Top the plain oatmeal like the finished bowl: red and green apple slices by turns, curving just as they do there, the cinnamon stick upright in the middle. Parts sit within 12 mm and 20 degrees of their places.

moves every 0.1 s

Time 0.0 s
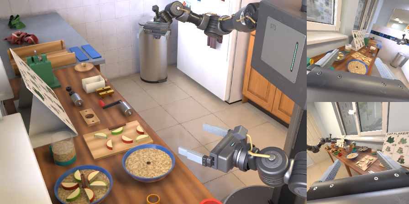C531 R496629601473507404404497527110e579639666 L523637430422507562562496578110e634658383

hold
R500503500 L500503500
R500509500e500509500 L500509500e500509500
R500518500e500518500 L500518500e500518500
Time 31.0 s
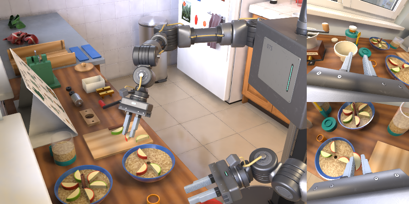C531 R476680490469581450415500553020e512623584 L520670409407534485484500599031e629645367

R528498483501531500500e501488458
R528499483501531500500e507482448
R527501483500531500500e510472438
R527503483500531500500e518467433
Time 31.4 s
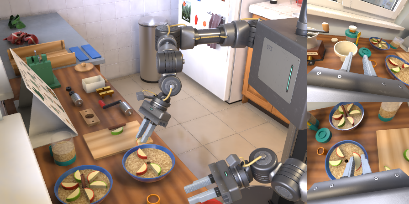C531 R487680482451581468446501584020e513617565 L519671409407534485484499599031e629645367

R527505483501531500500e527467427 L500500500
R529509484501531500500e535473426
R527513484500529500500e540480430
R523517487500523500500e537490444
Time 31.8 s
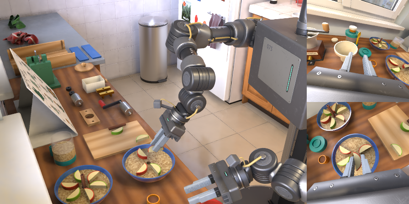C531 R499684475442581491485500599020e526606535 L519671409407534485484499599031e629645367

R517520490500517500500e530499459
R509519495e517503478
R503516499e507504491
R500511501
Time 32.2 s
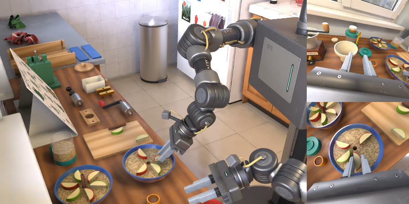C531 R503691472441581500500500600020e534606523 L519671409407534485484500599031e629645367

R500507501500500499511
hold
R500502500
hold
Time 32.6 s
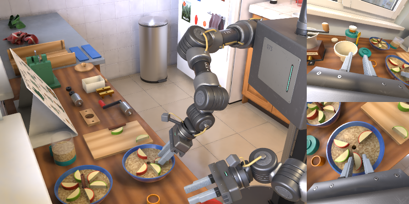C531 R503693473441581500500500600031e534607523 L519671409407534485484500599031e629645367

R500500500
hold
hold
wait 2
R502490502e502488500
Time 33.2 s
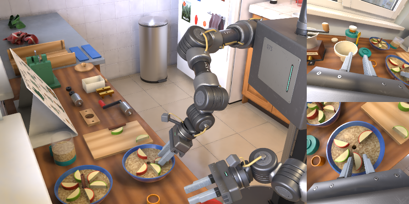C531 R503693473441581500500500600031e534607523 L519671409407534485484500599031e629645367

R504480506500499501500e503474503
R502476520500495503500e493469518
R496479536500490504500e483467534
R490485547499486505500e477470546
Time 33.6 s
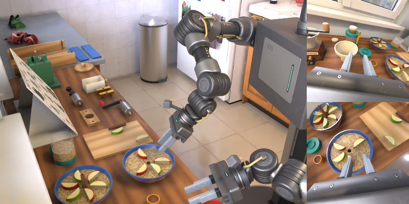C531 R503684482438578494490500599031e532596530 L520671409407534485484499599031e629645367

R488492551499484506500e476477551
R487498550499483507500
R486501549498484507500
R484506549498484506500
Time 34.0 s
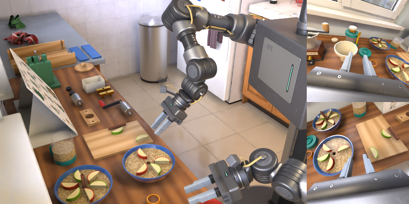C531 R498683503434571477467500594031e522590553 L520671409407534485484499599031e629645367

R483511546498485505500
R481519535498488504500
R480524523498492503500e484546571
R482523509499495502500
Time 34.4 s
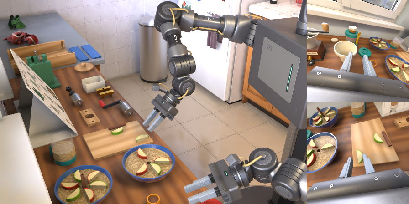C531 R490691517435567465453500588031e513602584 L519671409407534485484500599031e629645367

R487517499
R493509495
R498503497500500500500
hold
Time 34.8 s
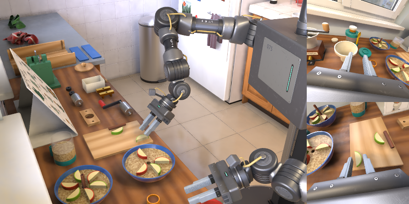C531 R487695515435567464452500588031e512609589 L519671409407534485484500599031e629645367

hold
R500501500
R499502499
R498504498
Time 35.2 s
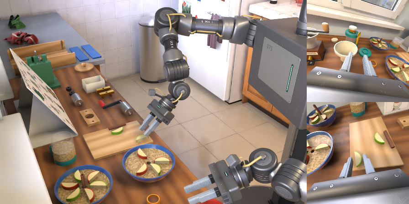C531 R487695515435567464452500588031e512609589 L519671409407534485484500599031e629645367

R498505498
R498505499
R497504499
R497504498
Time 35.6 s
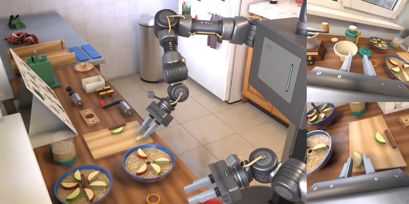C531 R486697515435567464452500588031e512611589 L519671409407534485484500599031e629645367

R497505498
R497505498
R497504499
R497504499
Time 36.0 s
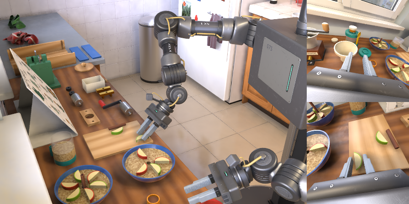C531 R485699514435567464452500588031e512613589 L519671409407534485484500599031e629645367

R498503499
R499502499
hold
R500500500500500500487
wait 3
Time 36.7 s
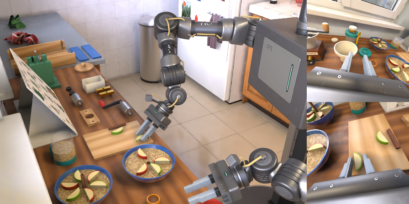C531 R484700514435567464452500588031e512613588 L519671409407534485484500599031e629645367

hold
hold
hold
hold
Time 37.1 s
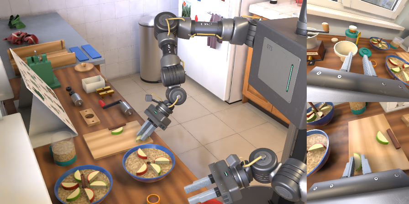C531 R484700514435567464452500588020e512613588 L519671409407534485484500599031e629645367

R500490500500500500497
R501479498
R504467491500497500500
R508463481500492500500
